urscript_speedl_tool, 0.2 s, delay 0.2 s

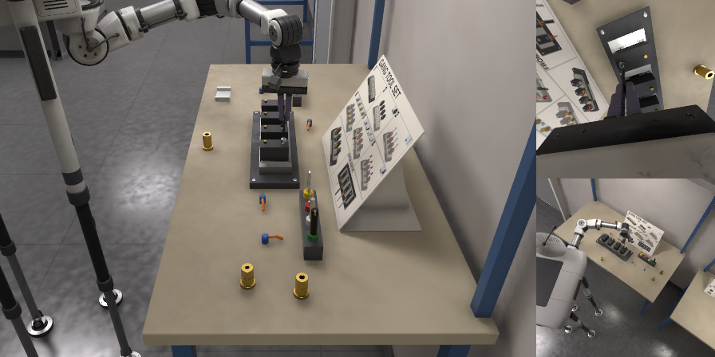R 40 590 1124, 0 100 4, -100 0 10, 5. Base. Camera 1610, 0 57 82, 100 0 0

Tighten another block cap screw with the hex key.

speedl(in_tool([0.003, 0.001, 0.003, 0.00, 0.00, 0.00]), a=5)
rq_move(255)
set_base([0.000, 0.000, 0.00])
